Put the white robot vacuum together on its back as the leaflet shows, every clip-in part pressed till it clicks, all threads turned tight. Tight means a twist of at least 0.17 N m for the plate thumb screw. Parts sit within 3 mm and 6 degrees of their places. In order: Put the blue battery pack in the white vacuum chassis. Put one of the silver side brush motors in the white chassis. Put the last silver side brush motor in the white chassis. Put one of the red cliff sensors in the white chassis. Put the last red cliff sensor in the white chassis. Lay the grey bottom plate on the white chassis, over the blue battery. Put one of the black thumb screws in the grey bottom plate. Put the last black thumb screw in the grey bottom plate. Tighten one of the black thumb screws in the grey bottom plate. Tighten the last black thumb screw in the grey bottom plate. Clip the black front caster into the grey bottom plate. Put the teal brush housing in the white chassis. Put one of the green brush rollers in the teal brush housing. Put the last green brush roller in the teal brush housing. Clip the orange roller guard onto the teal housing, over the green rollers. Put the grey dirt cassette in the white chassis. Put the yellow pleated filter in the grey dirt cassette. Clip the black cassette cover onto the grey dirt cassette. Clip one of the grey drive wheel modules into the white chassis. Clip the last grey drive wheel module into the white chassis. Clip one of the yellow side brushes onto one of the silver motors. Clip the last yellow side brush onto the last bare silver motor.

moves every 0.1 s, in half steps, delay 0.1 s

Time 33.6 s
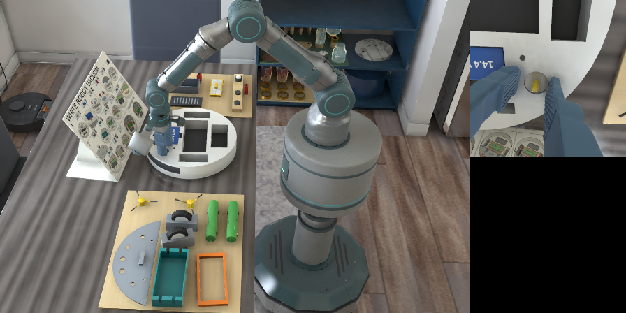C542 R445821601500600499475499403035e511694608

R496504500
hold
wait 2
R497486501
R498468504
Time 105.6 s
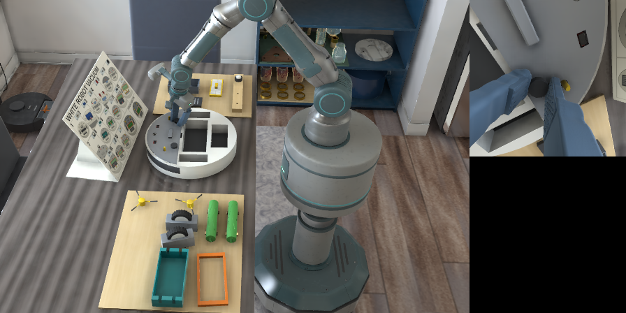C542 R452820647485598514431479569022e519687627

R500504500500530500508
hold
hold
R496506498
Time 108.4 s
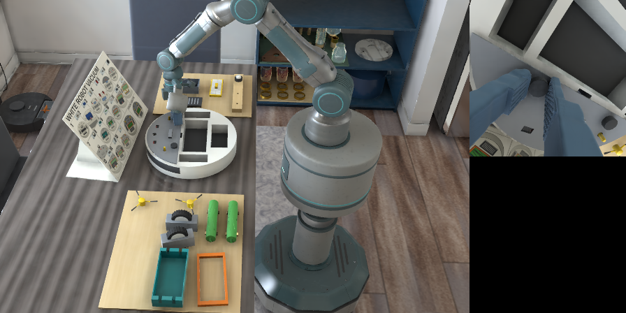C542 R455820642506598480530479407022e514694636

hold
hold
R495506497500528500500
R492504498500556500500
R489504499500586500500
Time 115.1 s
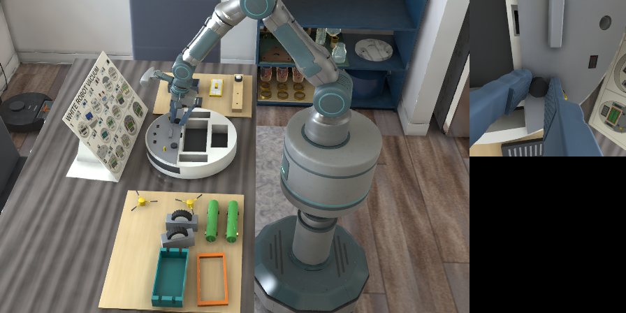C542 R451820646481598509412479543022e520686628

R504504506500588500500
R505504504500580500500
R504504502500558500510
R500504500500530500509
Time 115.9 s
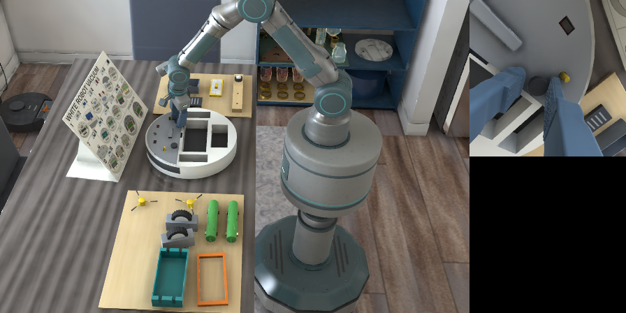C542 R453819648489598518450479584029e518688626

R498508499
R497506501500502500500
R496502500500488500500
R492496498500462500500
R492492494500434500500
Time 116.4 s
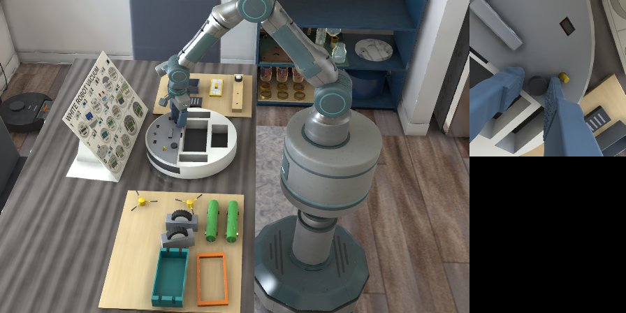C542 R452819648487598516441480578031e519687627

R491486491500414500500
R492488490500406500500
R492494490500404500500
R492500488499404502500
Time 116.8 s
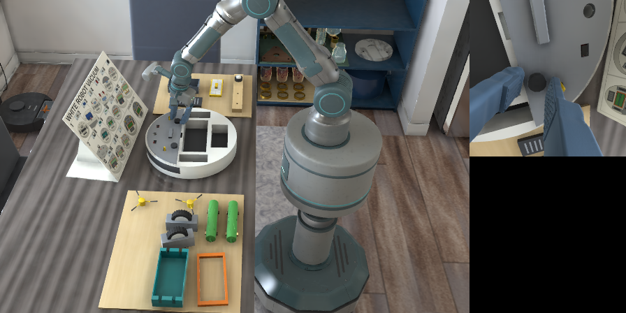C542 R451816646481598506407480529031e522685629

R493502486497402501500
R498502486498400499500
R500504487498396499500
R504504486500392500500
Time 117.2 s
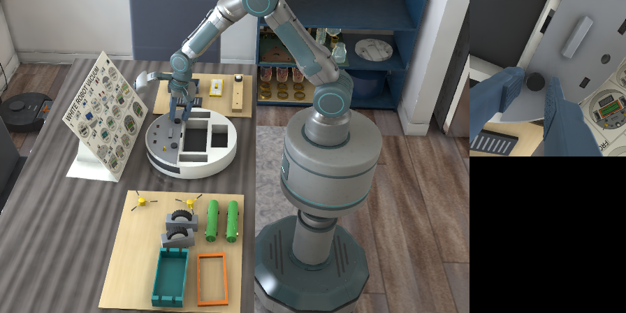C542 R451816644482598492409480462031e522686632

R506504487497386501500
R508504488497384501500
R508508493498384499500
R511514494500384500500
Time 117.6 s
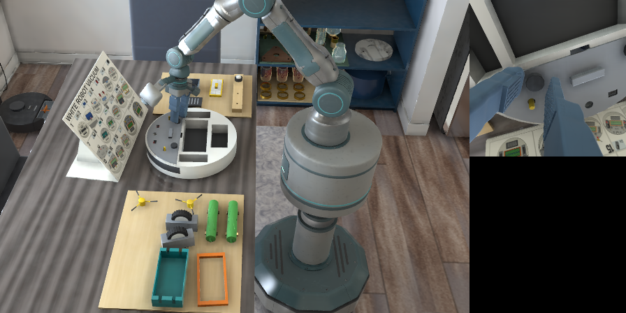C542 R453816642490598482455479413031e520688634

R511518496500392500496
R511520501498410499500
R505516503499436497500
R501514503501468498500
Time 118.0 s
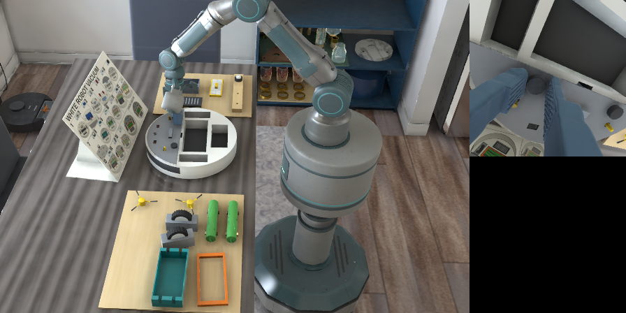C542 R455819641504598480521479405027e515692636

R497512501500490500486
hold
hold
R496510498501502498500
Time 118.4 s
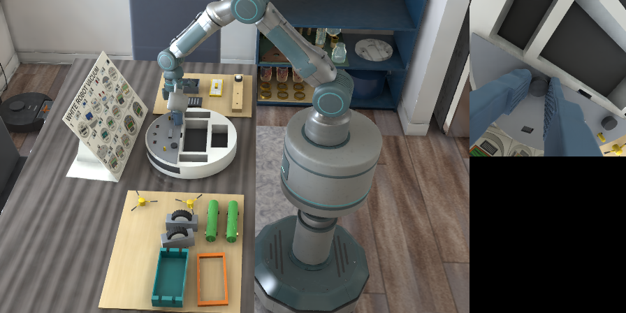C542 R455820642506598480530479407022e514694636

hold
hold
R495506497500526500500
R492504498500556500500
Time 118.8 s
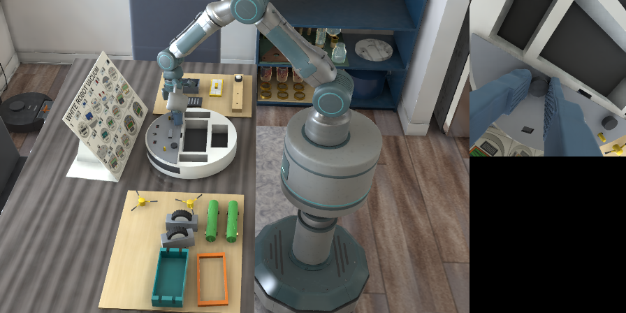C542 R455820642506598480529479407022e514694636

R489504499500586500500
R487504499500604500500
R488504501500612500500
R488504503501614498500
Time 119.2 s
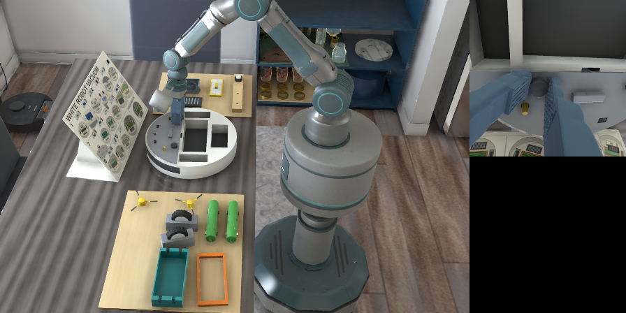C542 R453820642493598480470479407022e517691636

R490504507498616499500
R492504507498614499500
R494504508500608500500
R497504507500602500500
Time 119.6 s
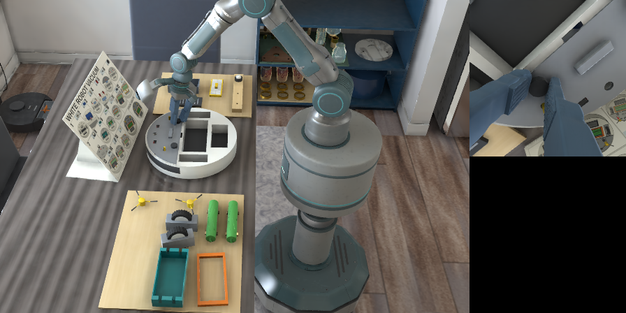C542 R451820644481598492409479463022e520687633

R498504508500596500500
R499504506498592499500
R501504507498590499500
R502504505500590500500
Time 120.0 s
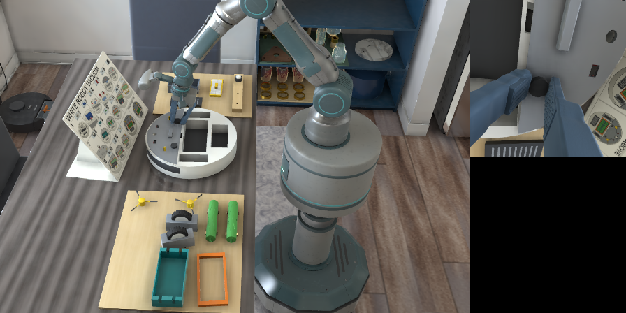C542 R451820646479598503404479518022e521686630

R504504506500590500500
R505504504500586500500
R505504504500580500500
R504504502500558500510
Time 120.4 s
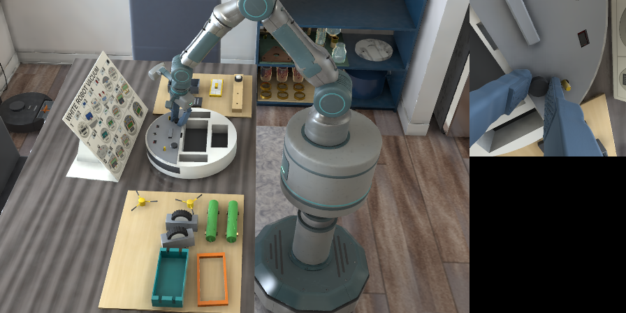C542 R452820648486598515436479574022e519687627

R501504498500530500508
R499504497
hold
R496508498
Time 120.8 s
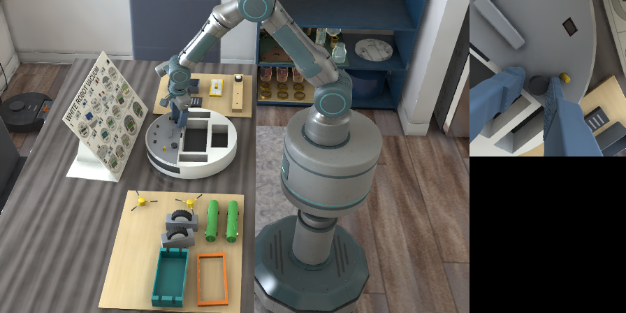C542 R453819648488598517446479582030e519687626

R496506500500502500500
R494502499500488500500
R490496498500462500500
R489490495500434500500
R491488491500418500500
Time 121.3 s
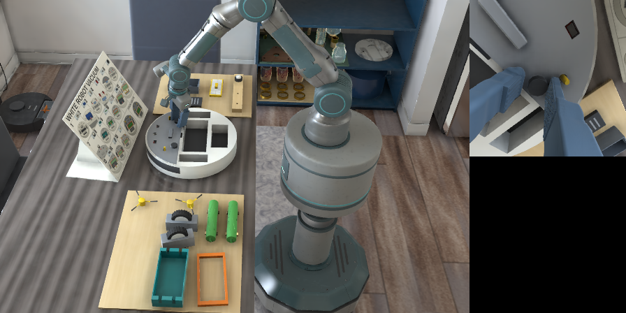C542 R452819648487598515438480575030e519687627

R492488490500408500500
R494494489500406500500
R494500489497404501500
R495504487497404501500
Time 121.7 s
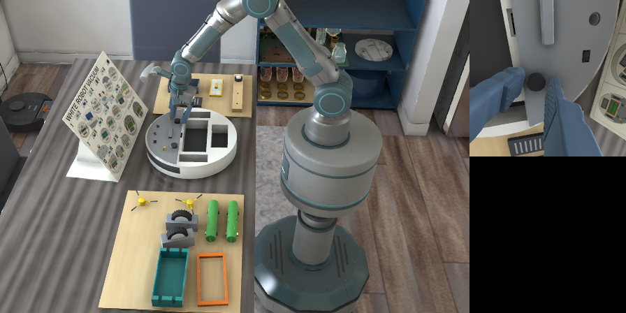C542 R451816646480598504404480518030e522685630

R497502488497402501500
R500502485500398500500
R504502486500392500500
R506504487498388499500
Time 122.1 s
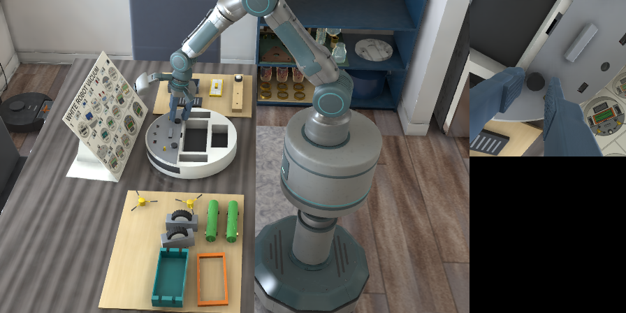C542 R451816644481598492410480461030e522686632

R507506490498386499500
R509510491498386499500
R511514494498386499500
R510518498498394499497
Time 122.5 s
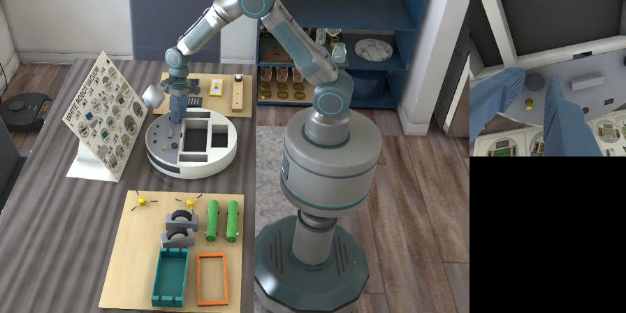C542 R453817642493598481465480409030e519689635

R508518502498412499500
R504516502500438500500
R501514503500468500500
R499512502501490498485
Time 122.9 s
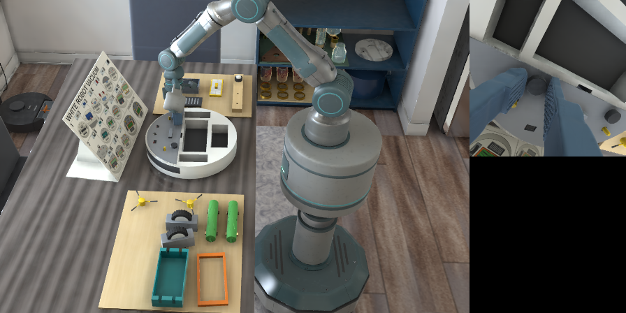C542 R455819642505598480525479405027e514693636

hold
hold
R497510497
hold
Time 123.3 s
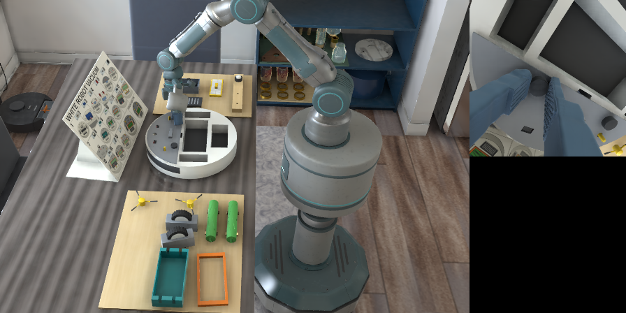C542 R455820642506598480529479407022e514694636

hold
R495506497500526500500
R492504498500554500500
R490504498500582500500
R487504499500598500500
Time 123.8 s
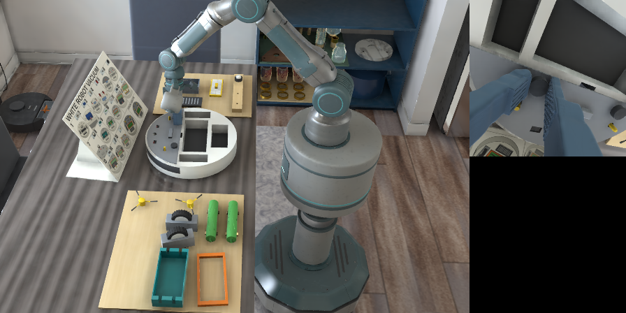C542 R455820642502598479507479403022e515693636

R487504500500608500500
R488504503501612498500
R489504504501612498500
R490504507500610500500
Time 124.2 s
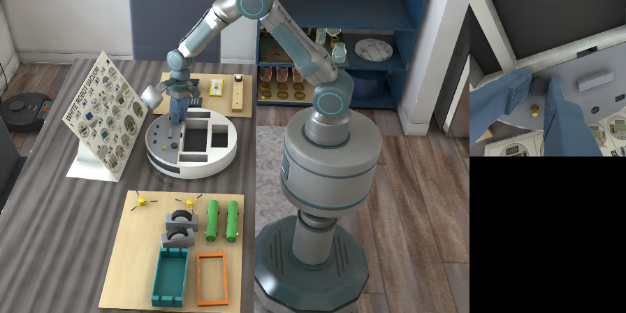C542 R452820643486598485432479430022e519689635

R492504507500606500500
R495506506500602500500
R497506507500598500500
R499506506500592500500
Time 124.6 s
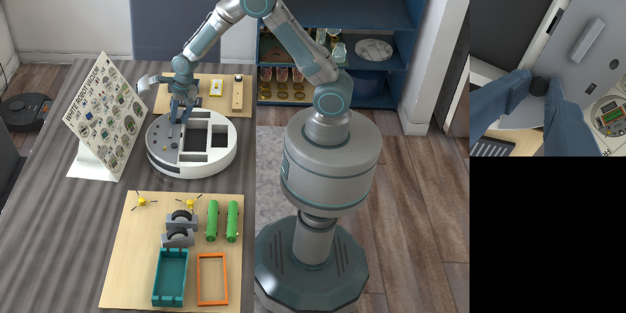C542 R451820645479598496404479484022e520687632

R501508507498590499500
R502508505498588499500
R502508505500588500500
R503508503500584500500
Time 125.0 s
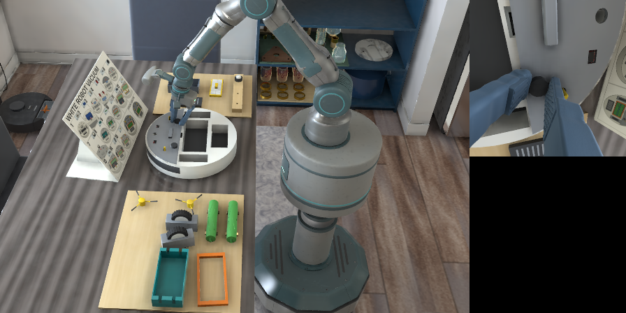C542 R452820647481598510415479549022e520686628

R503508503500574500500
R502508501500550500500
R502508501501524498500
hold
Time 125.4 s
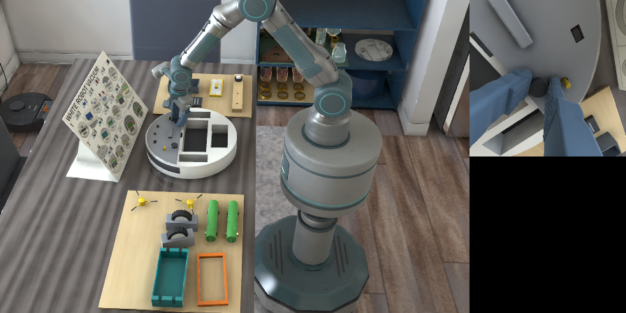C542 R452820647485598516437478575022e519687627

hold
R498506499498502499510
R496502500500500500508
R495502502
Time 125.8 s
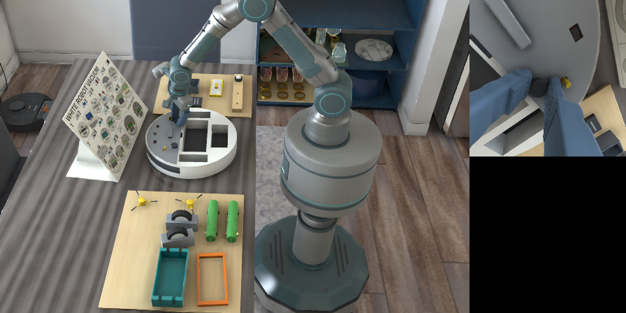C542 R452820648485598516437479575023e519687627

hold
hold
hold
hold
R498492499
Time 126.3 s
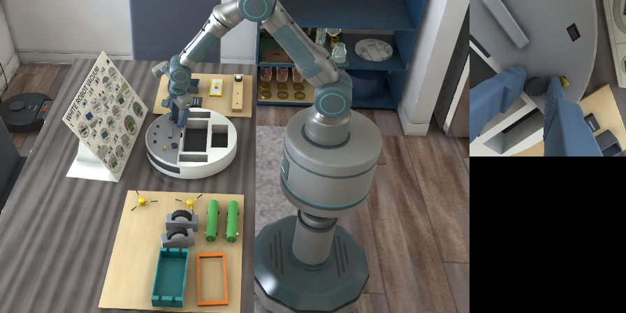C542 R452819648485598516437479575029e519687627

R499474497500496500500
R499458493500486500500
R499454488500470500500
R497464477500444500500
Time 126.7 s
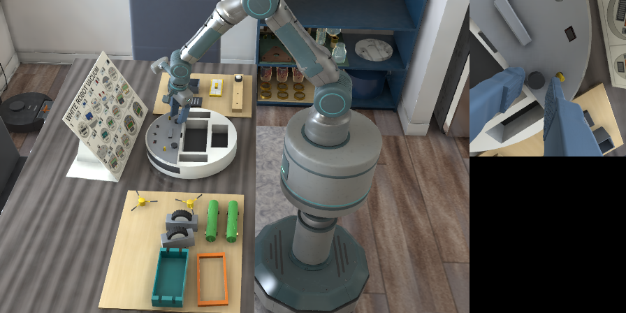C542 R452812647484598514430479568030e524683626

R497476468500422500500
R499490460500408500500
R501498459498402499500
R500502458498400499500
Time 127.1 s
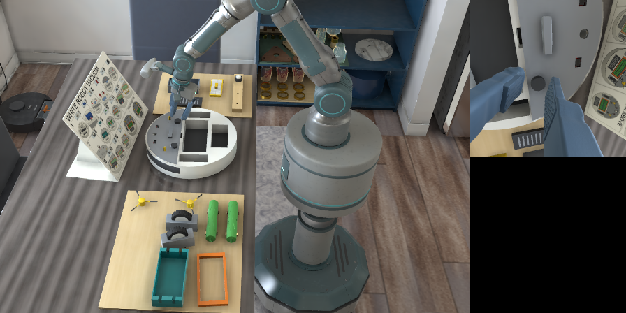C542 R453808639479598503404479517030e528680625

R500504458498400499500
R501506459497400501500
R503506460497400501500
R503506460498402499500
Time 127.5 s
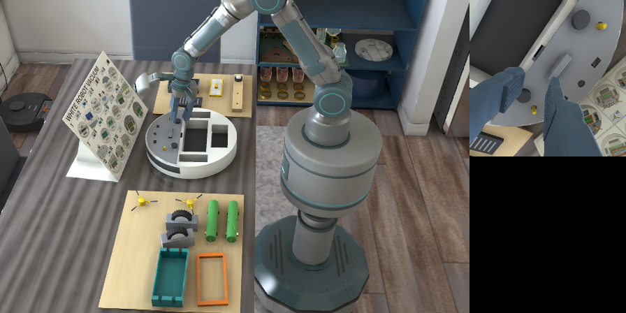C542 R454809631482598489415479451030e527680626

R501506459498402499500
R503506460498400499500
R505506460498400499500
R505506460500400500500
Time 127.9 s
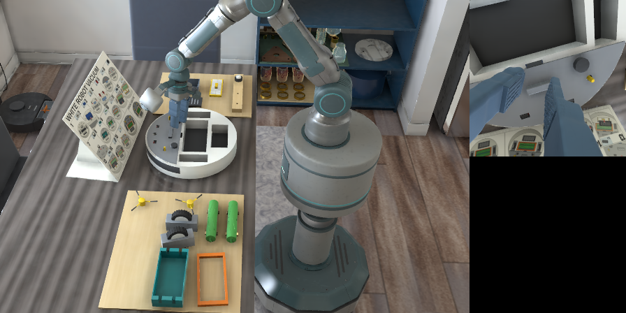C542 R455809623493598480466479408030e523683625

R504506462500400500500
R506506463498400499500
R506506463498402499500
R505508465500402500500
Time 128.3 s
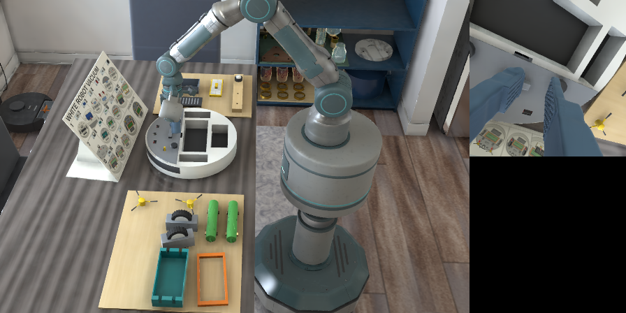C542 R456810617505598480525479405030e520686623

R503506466500402500500
R504510467501406498500
R503512470501416498500
R501514478500436500500
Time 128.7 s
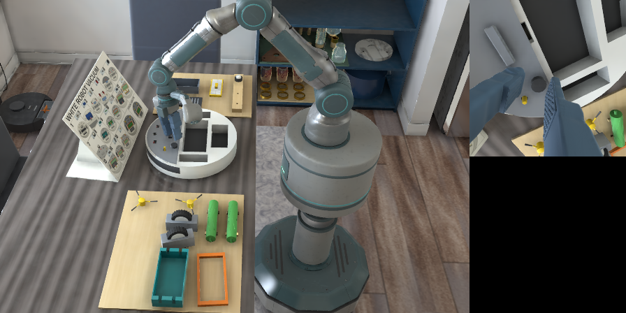C542 R458811609517598489582480447030e515689616

R500516487500460500500
R498512495500482500500
R496506498500494500500
hold
